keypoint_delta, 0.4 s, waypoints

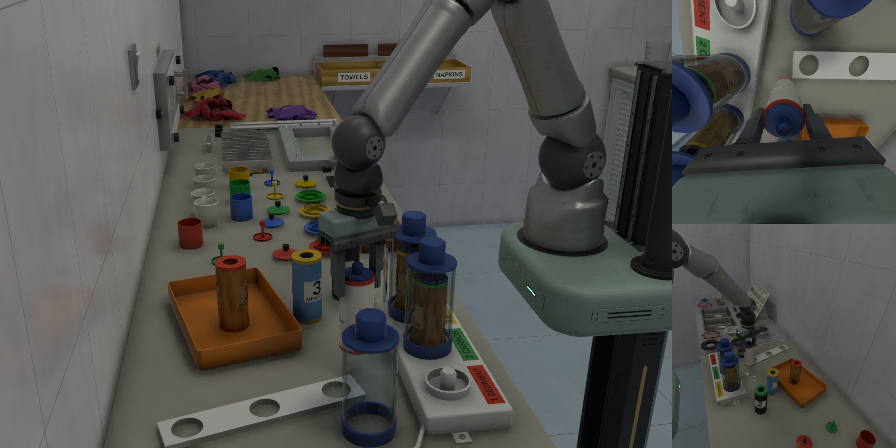R 32 504 1016, 0 100 0, -87 0 -50, 53. Base. Camera 660, 0 37 93, 100 0 0

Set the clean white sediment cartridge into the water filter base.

R593465412491500496508500506 B500500500
